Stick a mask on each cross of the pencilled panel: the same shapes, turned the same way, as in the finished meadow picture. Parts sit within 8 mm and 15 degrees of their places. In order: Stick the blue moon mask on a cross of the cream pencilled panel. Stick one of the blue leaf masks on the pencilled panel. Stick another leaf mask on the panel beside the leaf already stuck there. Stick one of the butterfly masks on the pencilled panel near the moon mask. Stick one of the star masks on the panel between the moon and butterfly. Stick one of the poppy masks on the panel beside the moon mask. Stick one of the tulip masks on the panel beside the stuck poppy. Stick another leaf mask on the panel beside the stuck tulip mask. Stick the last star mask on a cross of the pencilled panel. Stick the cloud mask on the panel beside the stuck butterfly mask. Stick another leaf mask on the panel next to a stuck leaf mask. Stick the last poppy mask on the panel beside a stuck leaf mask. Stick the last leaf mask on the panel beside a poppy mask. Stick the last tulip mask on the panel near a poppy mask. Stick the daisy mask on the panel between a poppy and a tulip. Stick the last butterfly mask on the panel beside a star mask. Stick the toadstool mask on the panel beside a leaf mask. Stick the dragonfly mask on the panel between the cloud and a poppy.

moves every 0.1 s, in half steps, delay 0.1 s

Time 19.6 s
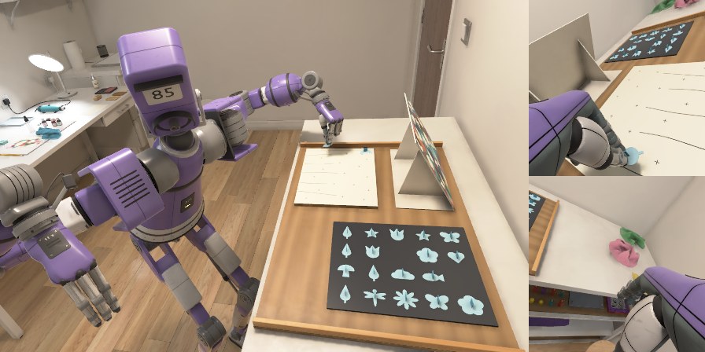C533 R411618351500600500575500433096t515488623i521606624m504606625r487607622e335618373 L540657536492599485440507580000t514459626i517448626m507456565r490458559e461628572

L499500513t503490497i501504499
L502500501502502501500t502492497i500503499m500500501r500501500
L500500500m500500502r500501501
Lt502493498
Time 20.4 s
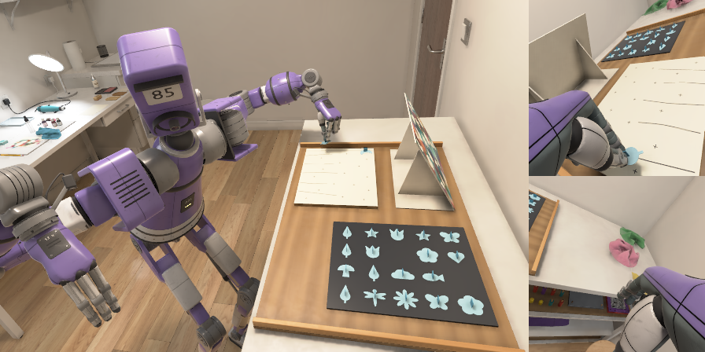C533 R411618351500600500575500433096t515488623i521606624m504606625r487607622e335618373 L540658539492599486441506581000t514460625i516448626m507456567r490458560e461628572

L501546503502490501500
L499540502
L500530500
L500518500
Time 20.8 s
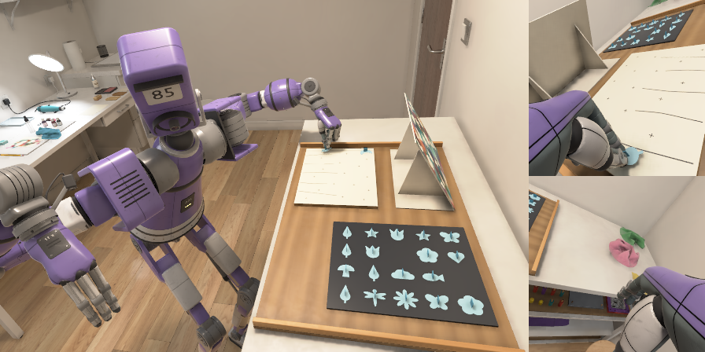C533 R411618351500600500575500433096t515488623i521606624m504606625r487607622e335618373 L540666539492599487438505578000t514460625i516448626m507456567r490458560e459630571

L500512500
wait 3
L500500500t501496499i500501500
Lt499500500i500499500
L500500500t500501500
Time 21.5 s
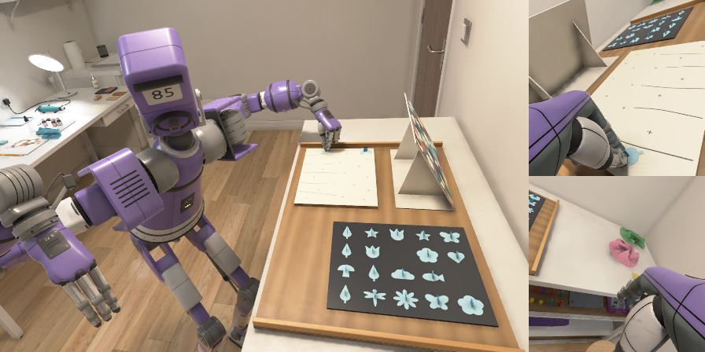C533 R411618351500600500575500433096t515488623i521606624m504606625r487607622e335618373 L540667539492599487438505578000t514461626i517448626m507456567r490458560e458631571

Lt500502500i500499500
Lt501502500i500497501
L499500502t500503500i499496501
L499494502t501507499i498487500m500500503r500501502
L500486500t501507499i499489499m500501505r500501504
L500470500i500493499m500501505r500501505
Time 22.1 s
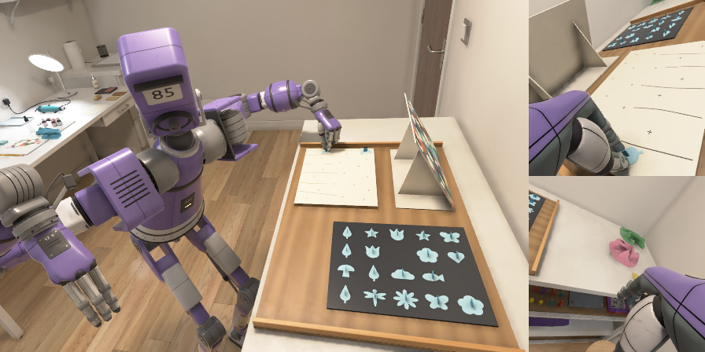C533 R411618351500600500575500433096t515488623i521606624m504606625r487607622e335618373 L540667539492599487438505578000t514465625i516443627m507456568r490459560e458631571

L501460496i500498500m500500502e508494501
L510462474500498500500m500500502r500500502
L519472447500496500500
L529482415501494498500
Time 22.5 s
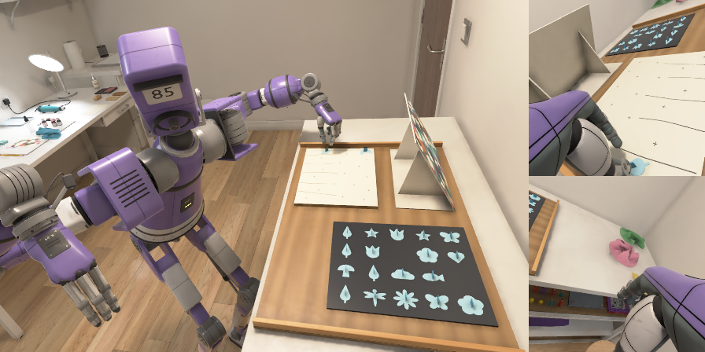C533 R411618351500600500575500433096t515488623i521606624m504606625r487607622e335618373 L540660537492599487437506578008t515469625i516436626m507457573r490460565e460629572

L536488392501492496500
L535494378504490495500e556480499
L531500377504488495500e563484493
L528500374503486493500e575478491
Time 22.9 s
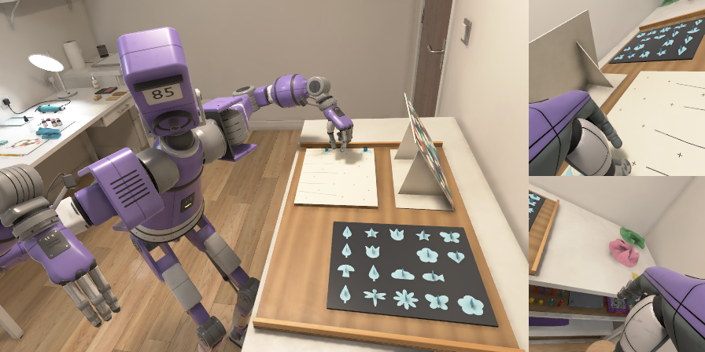C533 R411618351500600500575500433096t515488623i521606624m504606625r487607622e336618372 L548657512495599489432505573008t515470625i516437626m507457574r490460566e474624571

L525500377503484493500e584474484
L519502374505484493500e597476472
L518500372505484493500e611480458
L514500372505482493500
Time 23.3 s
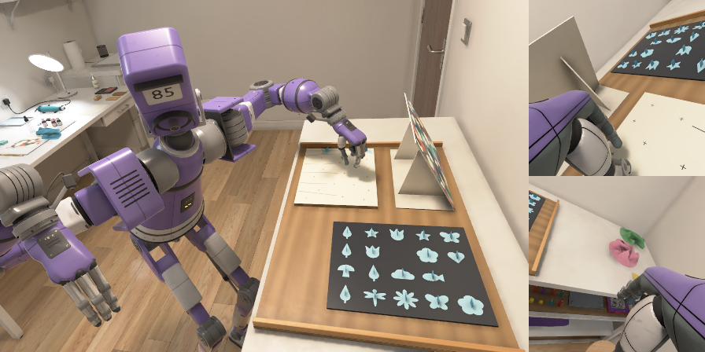C533 R411618351500600499575500433096t515488623i521606624m504606625r487607622e335618373 L553657489500600491426506567008t515470625i516437626m507457574r490460566e488619567

L509500373506480491500
L506500371506480491500
L501498371507478492500
L498500373507476492500
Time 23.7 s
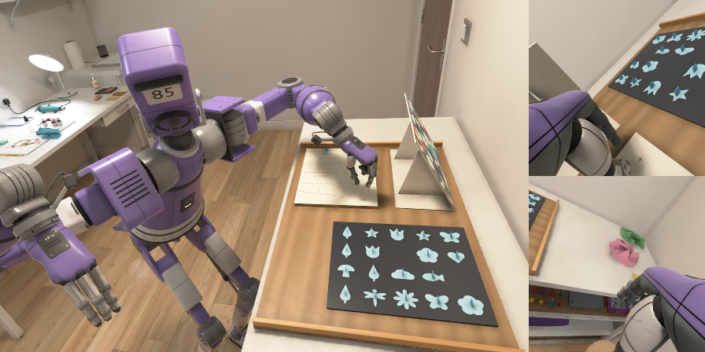C533 R411618351500600499575500433096t515488623i521606624m504606625r487607622e335618373 L555657461506600496418507557008t515470625i516437626m507457574r490460566e514615551

L495500371507476492500e594480343
L490500372509476493500
L485498369512476492500
L480500372511476494500
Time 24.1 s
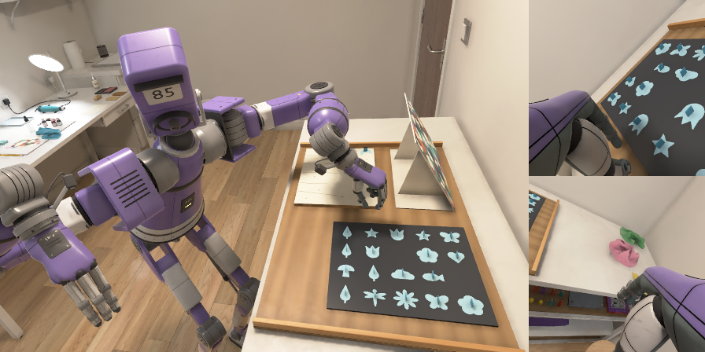C533 R411618351500600499575500433096t515488623i521606624m504606625r487607622e335618373 L554657434511599504409509541008t515470625i516437626m507457574r490460566e535612518

L478500371511474494500e506486320
L472502369513472494500
L471502372513472494500
L472508397510478495500
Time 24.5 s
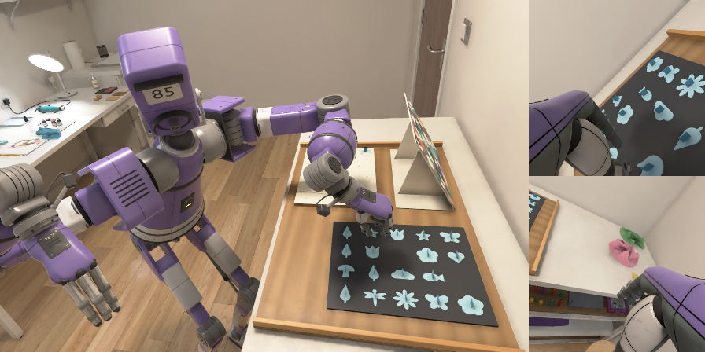C533 R411618351500600499575500433096t515488623i521606624m504606625r487607622e335618373 L548657404513598517403509521008t515470625i516437626m507457574r490460566e534610470

L478510425508484497500e456494394
L488508459503492497500e471490441
hold
hold
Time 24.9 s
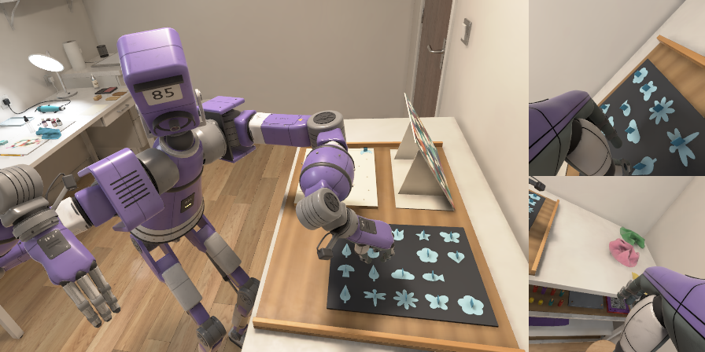C533 R411618351500600500575500433096t515488623i521606624m504606625r487607622e335618373 L545659391513596524401511511008t515470625i516437626m507457574r490460566e528609456

hold
L502522507t500496500i500505500
L504544512t500494500i501507500
L503550514i501508500
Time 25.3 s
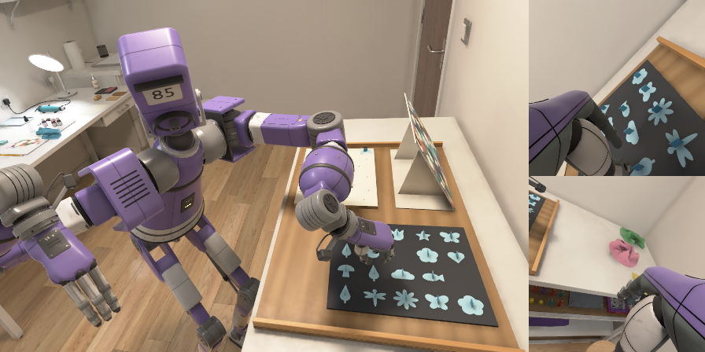C533 R411618351500600500575500433096t515488623i521606624m504606625r487607622e335618373 L545660391513596523401511511007t515469625i515438626m507457574r490460566e528610457

L502536512t500495500i501508500
L502522507t500495500i501507499
L501510503t500495500
L500504500t500497499i500504499
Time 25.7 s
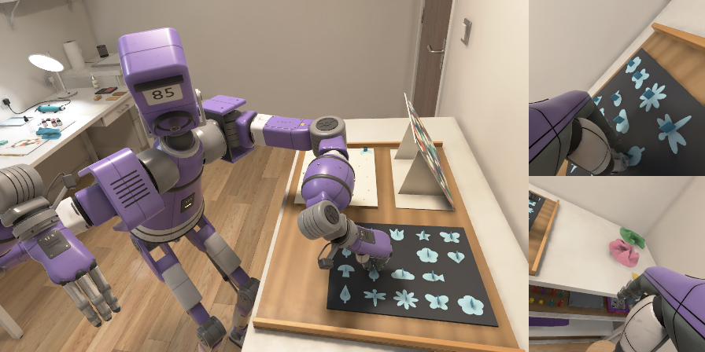C533 R411618351500600500575500433096t515488623i521606624m504606625r487607622e335618373 L545669393513596523401511511000t515462625i517449626m507457574r490460566e529614459

Lt501493497i501507498m500500497r500500498
Lr500500497
L500502500t501492497i501508497m500500497r500500497
Lt501492498m500500497r500500497
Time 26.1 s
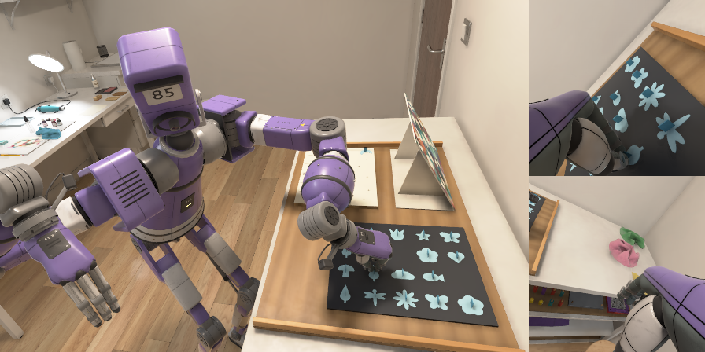C533 R411618351500600500575500433096t515488623i521606624m504606625r487607622e335618373 L545669393513596523401511511000t515462624i517450625m507457571r490459563e529614458

Lm500500497r500500497
hold
L500500500m500500497r500499498
L500494500
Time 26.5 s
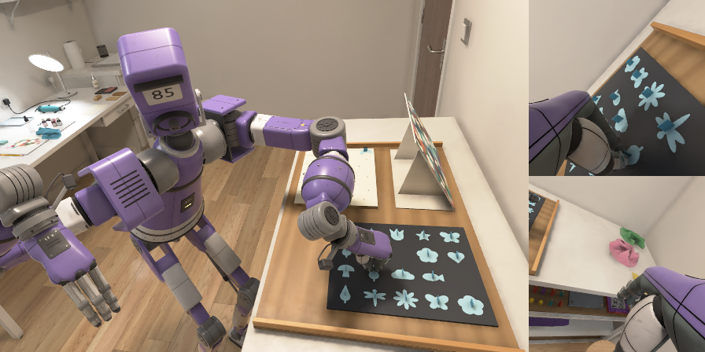C533 R411618351500600500575500433096t515488623i521606624m504606625r487607622e335618373 L545669393513596523401511511000t515461625i517450625m507457568r490459560e529614458

L501486503
L502468516500506500500
L508454535500516500500e521464551
L514450568500530500500
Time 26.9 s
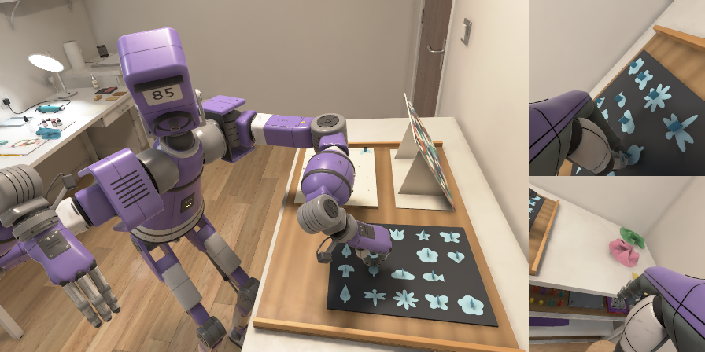C533 R411618351500600500575500433096t515488623i521606624m504606625r487607622e335618373 L546663397515596522402511517000t515461625i517450625m507457566r490458559e532610464

L516458596500542500500
L516474614499550502500
L515490620501554503500
L512500618502554501500
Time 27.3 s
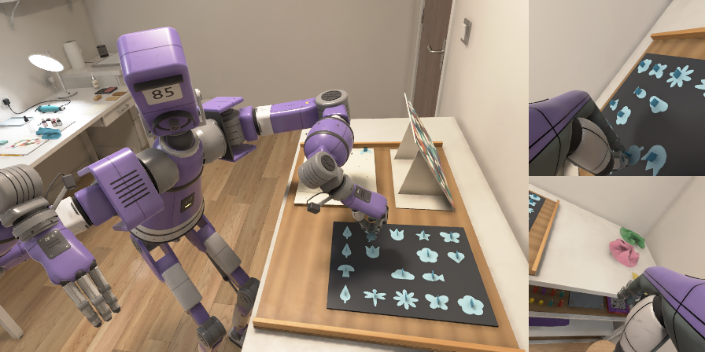C533 R411618351500600500575500433096t515488623i521606624m504606625r487607622e335618373 L549657416521596517412511545000t515461625i517450625m507457566r490458559e537607488

L506502621500554500500
L503502624499554502500
L500500625501554503500
L497500621501554503500
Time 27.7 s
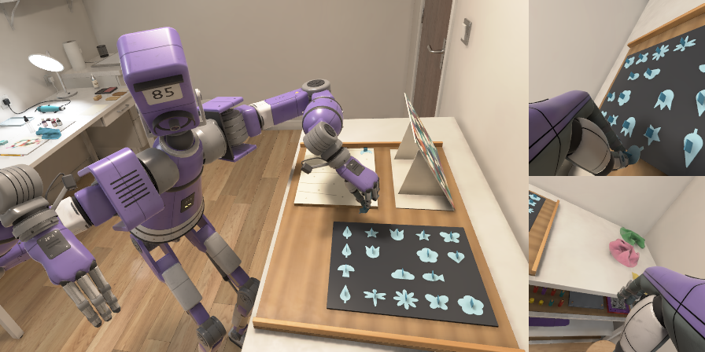C533 R411618351500600500575500433096t515488623i521606624m504606625r487607622e335618373 L551657445526596507441511580000t515461625i517450625m507457566r490458559e526613537

L494500618499554502500
L492502619499554502500e375534610
L490502619499552502500e385536579
L487500615499552502500e397534559
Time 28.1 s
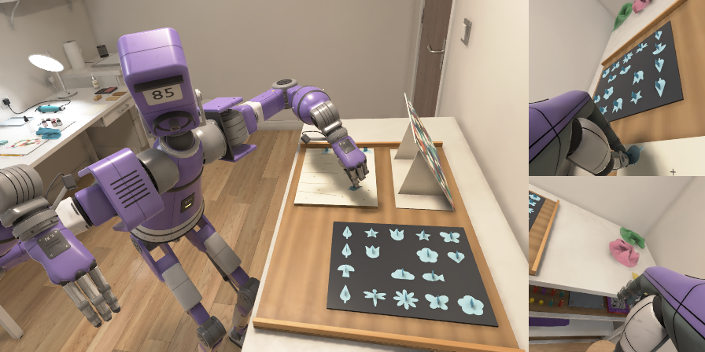C533 R411618351500600500575500433096t515488623i521606624m504606625r487607622e335618373 L549657467527596497471511595000t515461625i517450625m507457566r490458559e506618558

L484500618500554500500e411530540
L477500618502554501500e427530527
L473500618501556503500e447528516
L469500617501556503500e462520509
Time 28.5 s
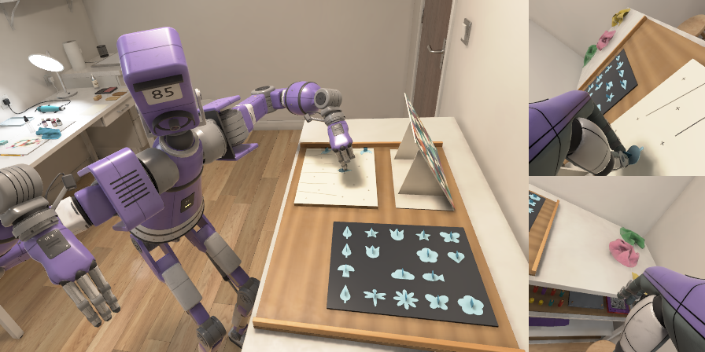C533 R411618351500600500575500433096t515488623i521606624m504606625r487607622e335618373 L545657494524596486515511598000t515461625i517450625m507457566r490458559e483627568

L466500620501558503500e472514506
L464500619501556503500e481510503
L462502614501554503500e493502502
L464500598503548503500e495494502
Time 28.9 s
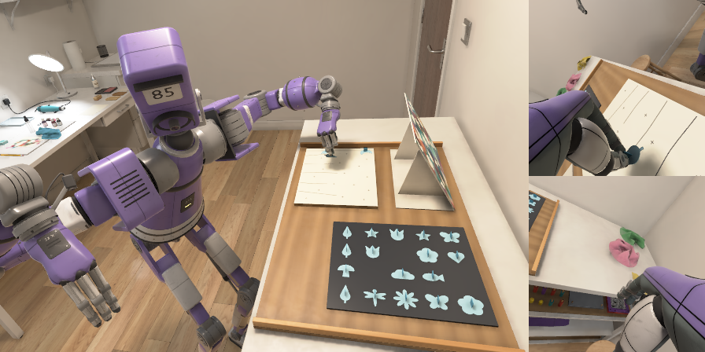C533 R411618351500600500575500433096t515488623i521606624m504606625r487607622e335618373 L537657518517596477552511584000t515461625i517450625m507457566r490458559e478629570

L471498574503536503500e496476505
L483500543503520503500e500470504
Le504484501
hold
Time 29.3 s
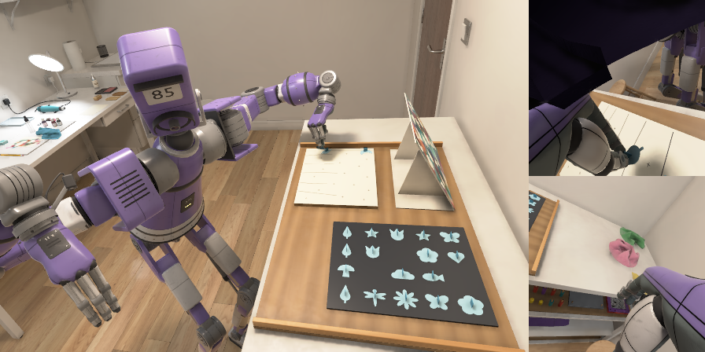C533 R411618351500600500575500433096t515488623i521606624m504606625r487607622e335618373 L532657529512596475566511575000t515461625i517450625m507457566r490458559e477626570

hold
L500524500e495492502
L499546497e492484503
L499546497
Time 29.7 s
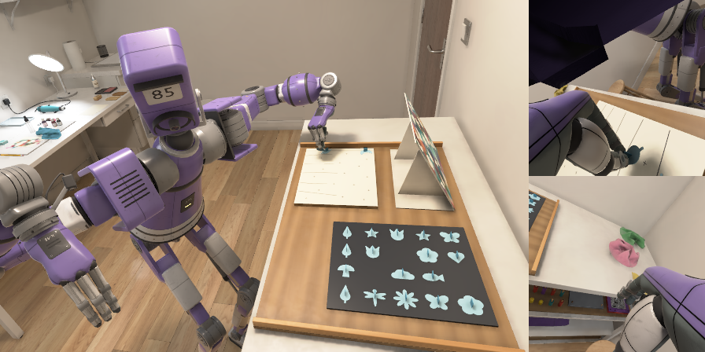C533 R411618351500600500575500433096t515488623i521606624m504606625r487607622e335618373 L532662528511596476566511575000t515461625i517450625m507457566r490458559e476624571

L501536498
L500524500
L499514502
hold
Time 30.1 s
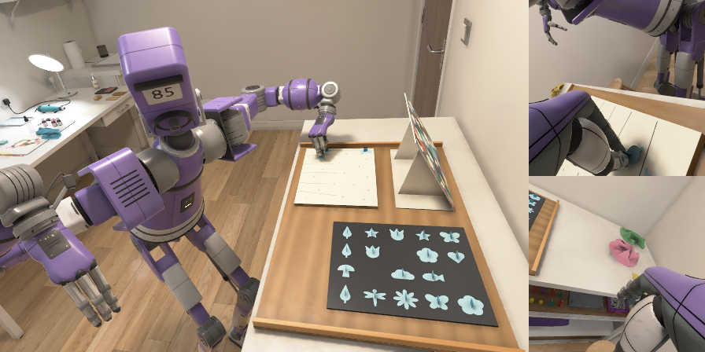C533 R411618351500600500575500433096t515488623i521606624m504606625r487607622e335618373 L532667528511596475566511575000t515461625i517450625m507457566r490458559e476624571

L500502500
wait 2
L500500500t501496499i501504499
Lt500501500i500501500
L500500500i500499500
Lt500502500i500499500
Lt500502500i499497500
L502500501t500502500i499495500
